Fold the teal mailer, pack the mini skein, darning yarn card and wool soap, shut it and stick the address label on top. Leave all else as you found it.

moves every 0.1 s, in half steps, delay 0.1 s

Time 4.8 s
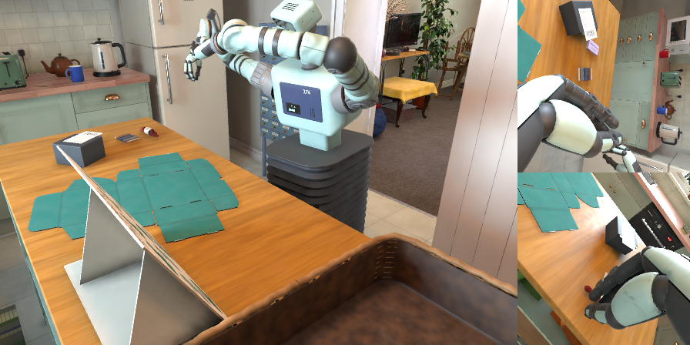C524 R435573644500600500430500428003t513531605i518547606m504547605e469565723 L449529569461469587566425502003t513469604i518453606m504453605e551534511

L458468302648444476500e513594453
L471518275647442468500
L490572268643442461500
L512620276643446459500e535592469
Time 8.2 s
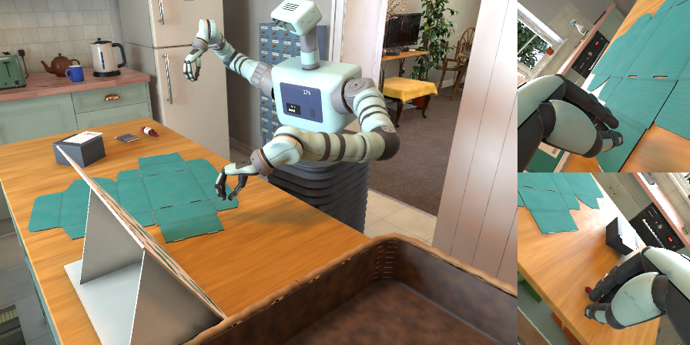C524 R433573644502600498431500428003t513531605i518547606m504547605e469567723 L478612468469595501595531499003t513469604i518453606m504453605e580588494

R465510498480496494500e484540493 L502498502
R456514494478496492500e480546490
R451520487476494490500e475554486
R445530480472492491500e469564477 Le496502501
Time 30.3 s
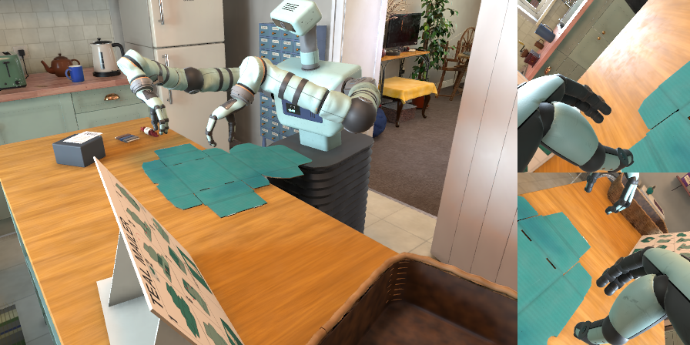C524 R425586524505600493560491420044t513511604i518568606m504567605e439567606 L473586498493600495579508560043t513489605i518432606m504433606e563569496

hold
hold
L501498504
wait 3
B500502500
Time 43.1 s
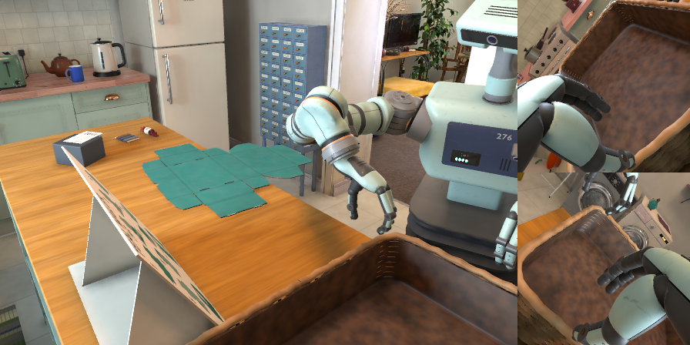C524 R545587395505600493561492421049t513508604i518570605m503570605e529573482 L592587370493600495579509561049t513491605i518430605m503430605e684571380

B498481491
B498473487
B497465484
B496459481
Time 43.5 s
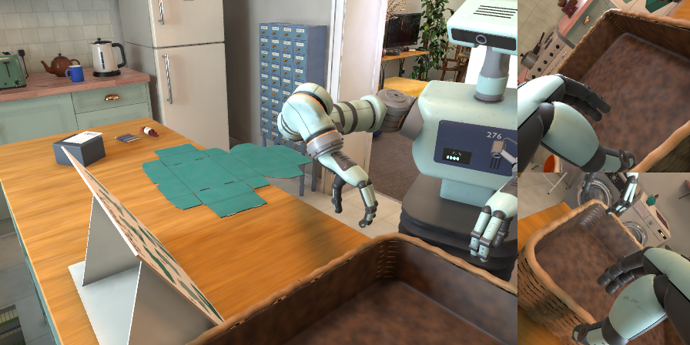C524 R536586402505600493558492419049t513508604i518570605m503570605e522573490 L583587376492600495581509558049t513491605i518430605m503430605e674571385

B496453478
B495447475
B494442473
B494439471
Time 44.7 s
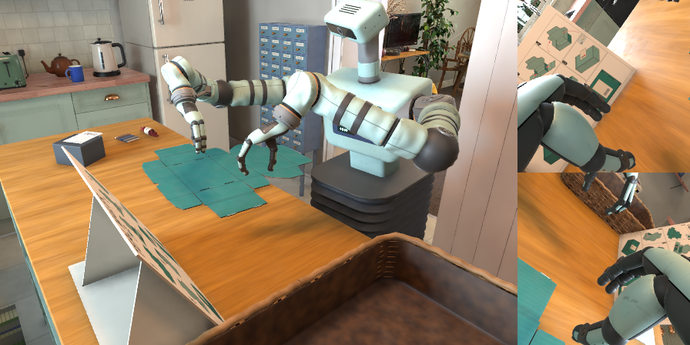C524 R455587493503600492535491407050t513508604i518570605m503570605e465573581 L493587456492600497593509535049t513491605i518430605m503430605e585571440

B494442472
B495446475
B495451477
L504498497500500500500 B496457480
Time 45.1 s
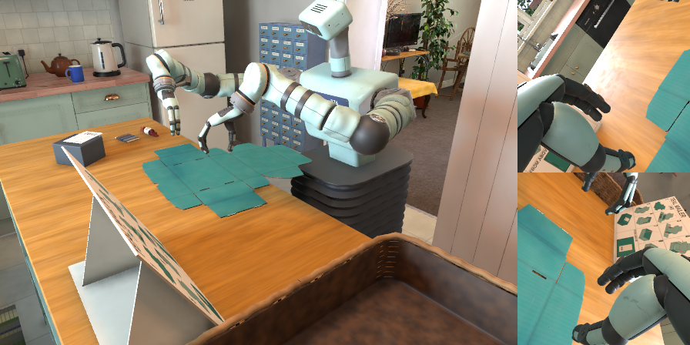C524 R434587528503600492527491404050t513508604i518570605m503570605e452573614 L469587487492600498596509527049t513491605i518430605m503430605e559571463

B497464483
B497472486
B498479490
B499487494
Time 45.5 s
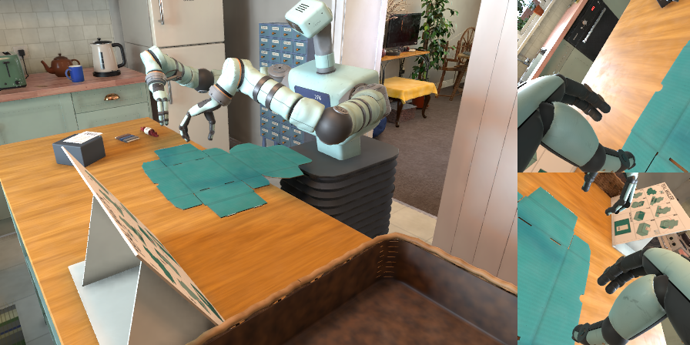C524 R423587551502600491522491403050t513508604i518570605m503570605e445573636 L455587508492600498597508522049t513491605i518430605m503430605e544571479

B500494497
hold
hold
hold
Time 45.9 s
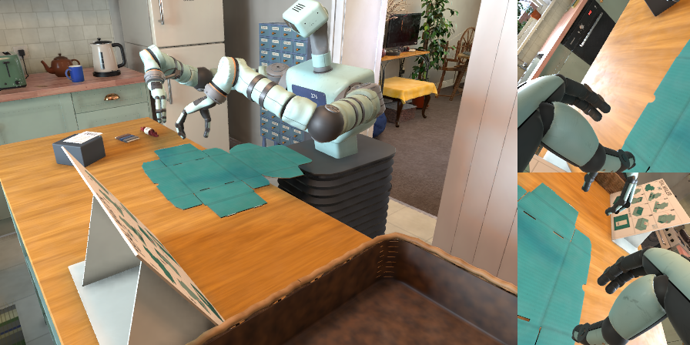C524 R421587555502600492521491403050t513508604i518570605m503570605e444573640 L453587512492600498597509521049t513491605i518430605m503430605e540571482

hold
hold
Rt502501501i500503500m500501500
Rt521512500i501513499m500508501
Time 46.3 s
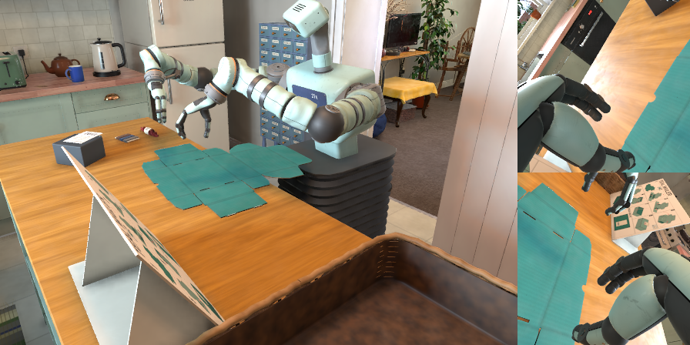C524 R421587555502600492521491403050t513508604i518570605m503570605e444573640 L453587512492600498597509521049t513491605i518430605m503430605e540571482

Rt541532491i502530492m500526500
Rt545552476i504542481m500546491
Rt524562463i504536479m500548482
Rt495555464i503520486m500533481
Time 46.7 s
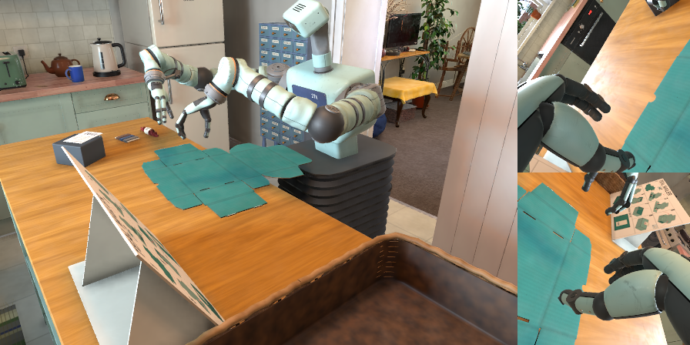C524 R421587555502600492521492403051t551532599i519597599m503594606e444573640 L453587512492600498597509521049t513491605i518430605m503430605e540571482

Rt485535476i501507493
Rt491513491m501502498
Rt496503499i499489506m501492506
Rt502498502i498469510m501473513
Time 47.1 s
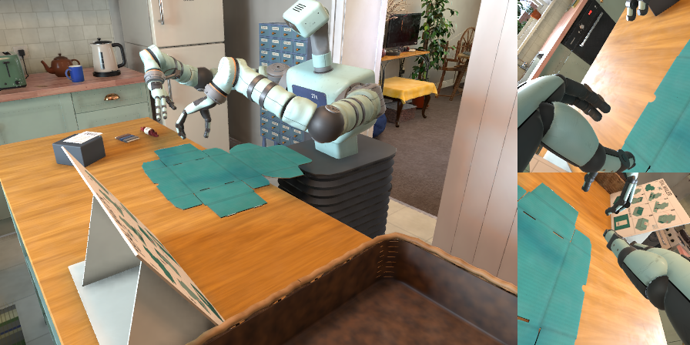C524 R421587555502600492521492403024t550585564i522617585m503626588e444573640 L453587512492600498597509521049t513491605i518430605m503430605e540571482

Rt501498502i498459506m500456509
Rt501498502i498464499m500454499
Rt501498502i499478493
Rt502498500
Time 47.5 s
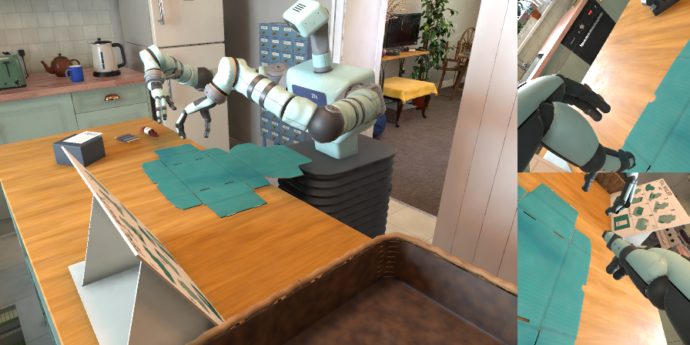C524 R421587555502600492521492403000t551583566i520578593m504585600e444573640 L453587512492600498597509521049t513491605i518430605m503430605e540571482

Rt503498500m500496497
hold
R501504494500506500500i500499500 L509500504500504500500
R501518482502520500500 L521508514500512498500
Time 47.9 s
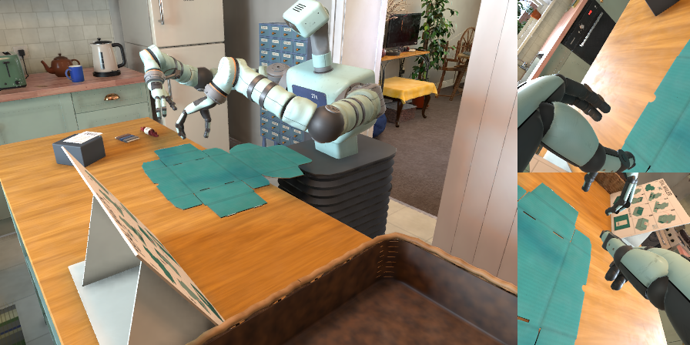C524 R421587555502600492521492403000t553581566i519568588m504571593e444573640 L453587512492600498597509521049t513491605i518430605m503430605e540571482

R498528470504530499500 L535516526497522494500
R497534464506534499500 L547522534497530493500
R497536464506536499500 L552526537497532493500
R497536464504536499500 L552526539497534493500
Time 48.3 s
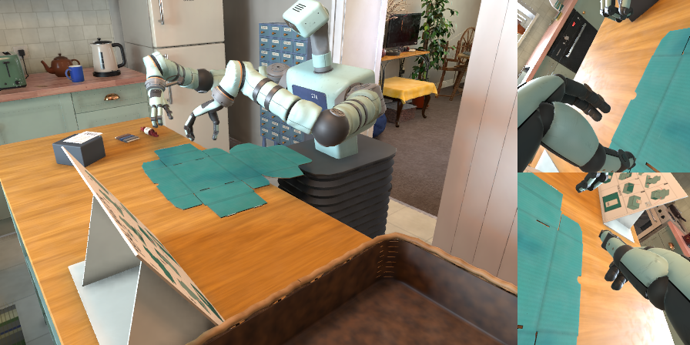C524 R420593549502600495501495400000t554581566i519567588m504571593e444574638 L460591517495600498600506506049t513491605i518430605m503430605e544573480

R497534464504536501500 L552526539497534493500
R497534464504536501500 L552526539499534492500
R495536464504536499500 L555526541498534490500
R495536464504536499500 L555526541496534491500
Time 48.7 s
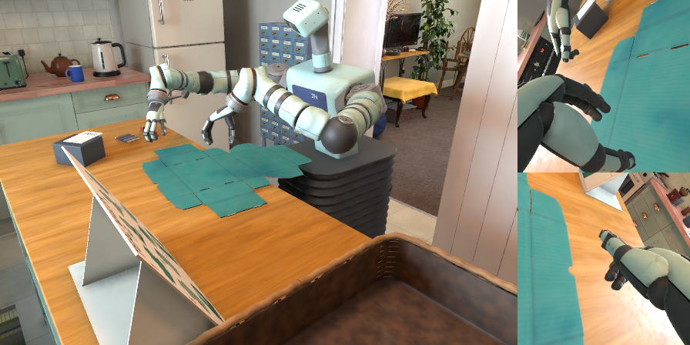C524 R419601541501600498474499404000t554581566i519567588m504571593e444575632 L471597525499600496598500480049t513491605i518430605m503430605e548577478

R495536464504536501500 L552526539497534493500
R497534464504536499500 L552526539499534492500e506526499
R498536466506538499500 L553526541497534493500e502526502
R496538468506538501500 L553526541496534491500
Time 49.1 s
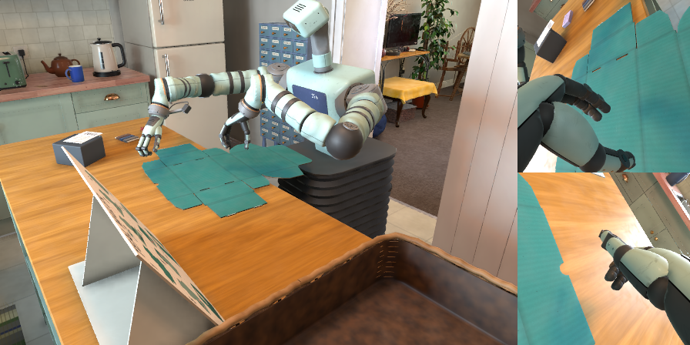C524 R417610532503600501448502414000t554581566i519567588m504571593e447576623 L482604534503600492589494456049t513491605i518430605m503430605e551580477

R497538476504530501500 L553526541496534491500
R501546485 L553528541497534493500
R501546496500504500500 L551526541499534492500
R500536502 L551526541498534490500
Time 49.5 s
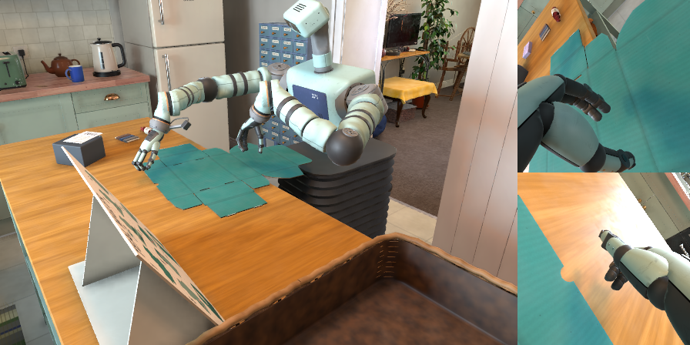C524 R416620526503600504432505427000t554581566i519567588m504571593e450578614 L494610542506599488574488434049t513491605i518430605m503430605e551584477

R502522502 L553526541496534491500
L553526541497534493500e488526510
R503500504 L548526536497530494500e488530512
L536522528497522494500
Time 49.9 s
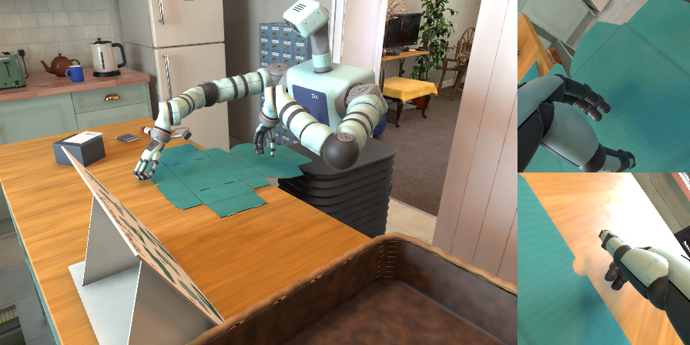C524 R416626526504600504431505428000t554581566i519567588m504571593e451581613 L505617551508598484554482418049t513491605i518430605m503430605e549588478

L522520518499514496500
L510520508
L502518502
L502518502
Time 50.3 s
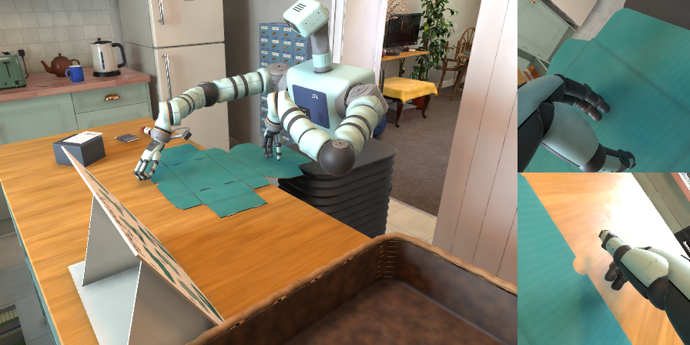C524 R416626526504600504431505428000t554581566i519567588m504571593e450581614 L510622555509598482543480412049t513491605i518430605m503430605e548592480

L502518502
L502518502
L500514502
L500506502
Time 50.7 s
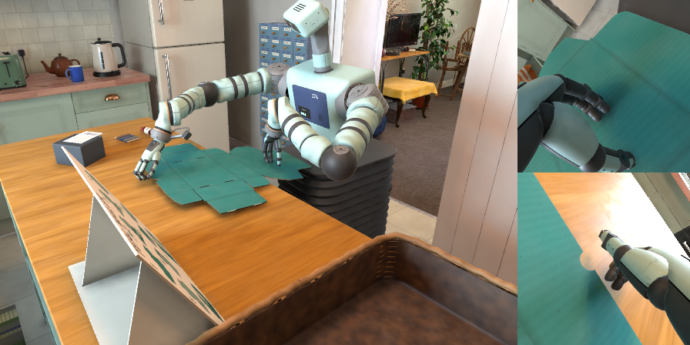C524 R416626526504600504431505428000t554581566i519567588m504571593e450581614 L510627555509598482544480412049t513491605i518430605m503430605e550596480

hold
hold
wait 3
R501496504 L500498502
hold
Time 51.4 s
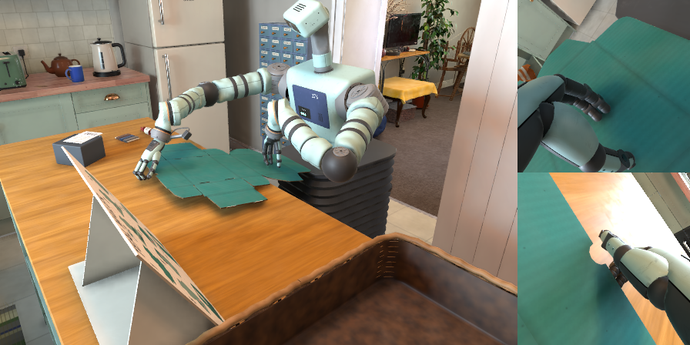C524 R416626526504600504431505428000t554581566i519567588m504571593e450581614 L510628555509598482544480412049t513491605i518430605m503430605e550597481

Lm501499501
hold
hold
hold
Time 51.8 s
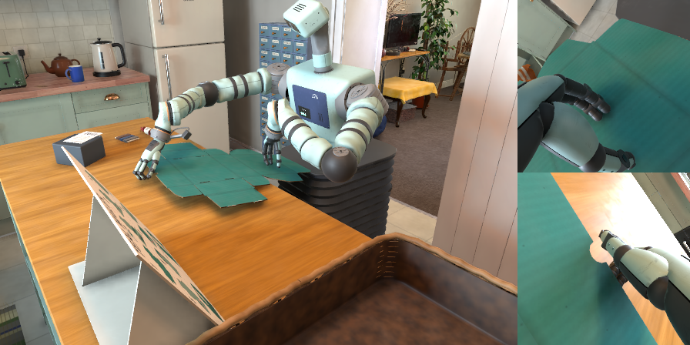C524 R416626526504600504431505428000t554581566i519567588m504571593e450581614 L510628555509598482544480412049t513492605i518430605m504429606e550597481

R512496508
R523494514 Lm499500500
R525494516 Lm499500499
R523496516 L500496502
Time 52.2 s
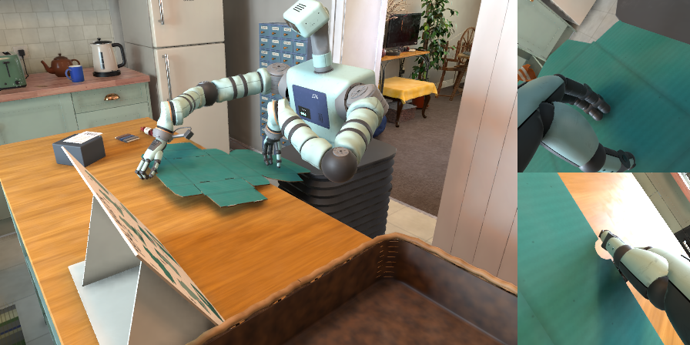C524 R418626528503600504431505428000t554581566i519567588m504571593e449581616 L510628555509598482544480412050t513492605i518430605m504429606e550597481

R516498511t500499501 L500484502
L502472502
L502468502
L500466502
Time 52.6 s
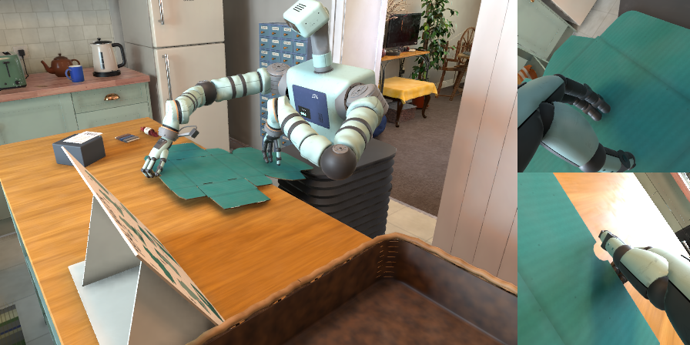C524 R421626530503600504431505428000t554580567i519567588m504571593e448581619 L510625555509598482544480412050t513492605i518430605m503429605e549595480

L500456502e488472500
L495446497e489466498
R502496502 L472448481502500502500e497472496
L447458465507498503500e505490495
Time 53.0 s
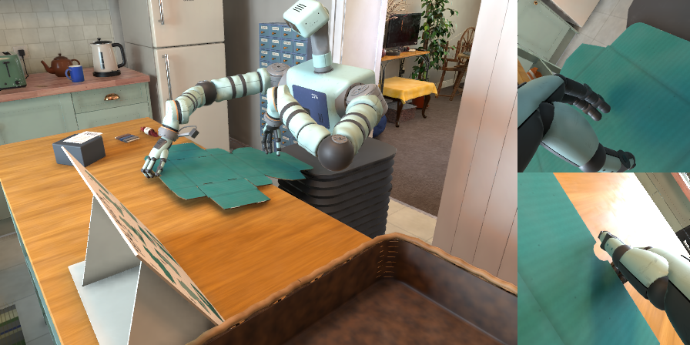C524 R421626530504600504431505428000t554580567i519567588m504571593e448582619 L510616554509598482544480412050t513492605i518430605m503429605e547587480

L433476456509498504500e506510499
L426494451509498504500e503524504
L421500448509496506500
L421502448509496506500
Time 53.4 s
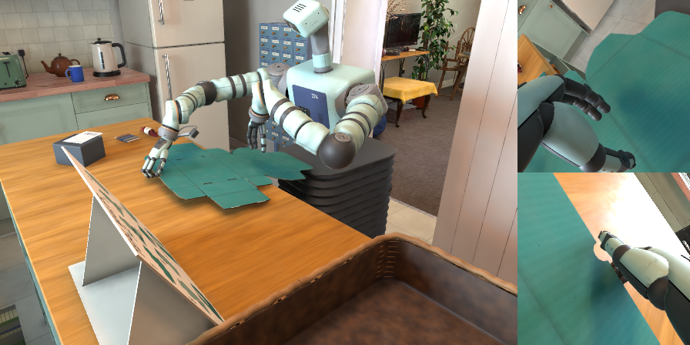C524 R421626530504600504431505428000t554580567i519567588m504571593e448581619 L495611545507599488545486412050t513492605i518430605m503429605e548588479

L423502449507496507500
L421502450507498507500
L421508450509498506500
L428518453507496507500
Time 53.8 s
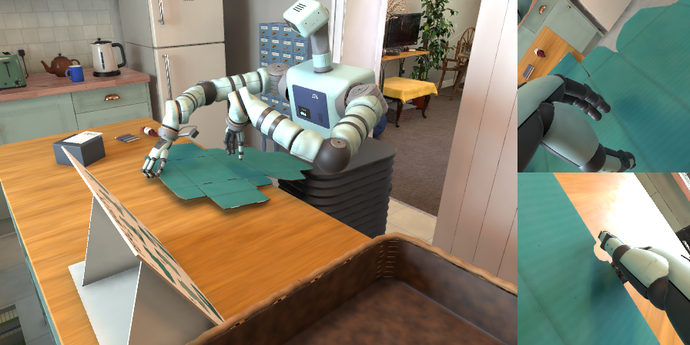C524 R421626530504600504431505428000t554580567i519567588m504571593e448581619 L477611534503600496547495412050t513492605i518430605m503429605e545591482

L449538467503496506500e482536522
L472552483501498504500
L491548494
L498532500
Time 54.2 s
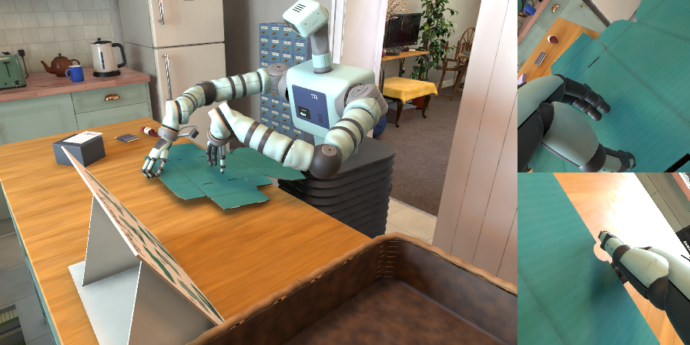C524 R421626530504600504431505428000t554580567i519567588m504571593e448582619 L465619526500600501549500413050t513492605i518430605m503429605e541598486

L501524504
L502520502
L502516502
Lm500500501
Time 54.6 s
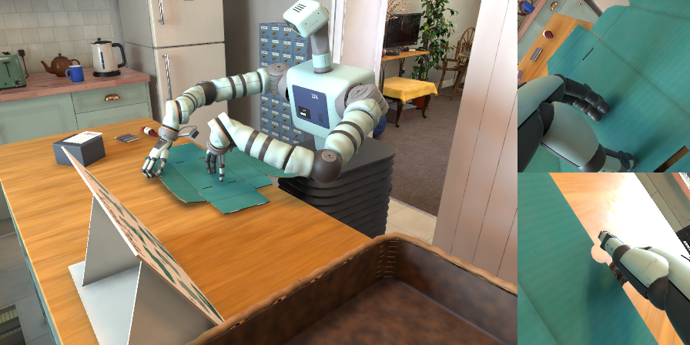C524 R422626530504600504431506428000t554580567i519568589m504571593e448582619 L465624526499600500549500413050t513492605i518430605m503430605e542601487

Lt500499500i500499500
hold
Lm501499501
R502490502
R514476512504494497500 L504512499t500498500
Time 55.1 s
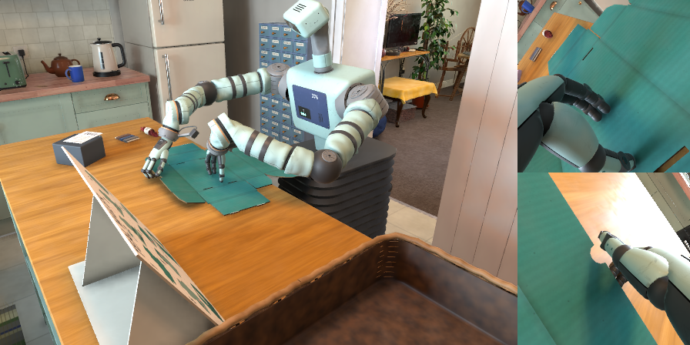C524 R422626530504600504431506428000t554580567i519568589m504571593e448582619 L465625526499600500549500413050t513493604i518430605m503430605e542601487

R531458525507488493500 L504514501
R549446535500484498500i500498498e485470541 L502514502
R563446543491482508500i501496498 Li499499500
R575466551489480508500i501495498 Lm499499501
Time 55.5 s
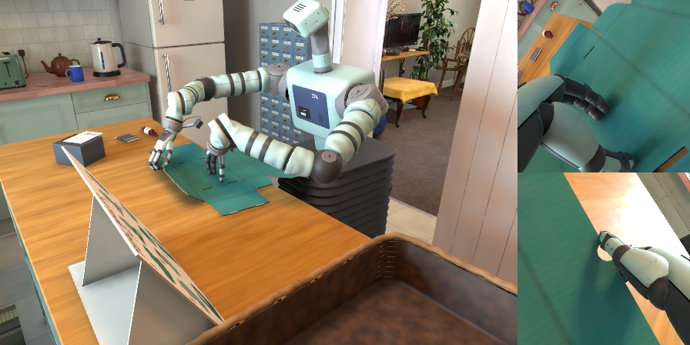C524 R427619534505600506437508423000t554580567i519571589m504571593e446577624 L465625526499600500549501413050t513493604i518429605m504429605e542601487

R580492554491480506500i501495499
R574524549494480503500i500495499
R559540542500482500500i500494499 L502514498
R506514529502494498500i500494499
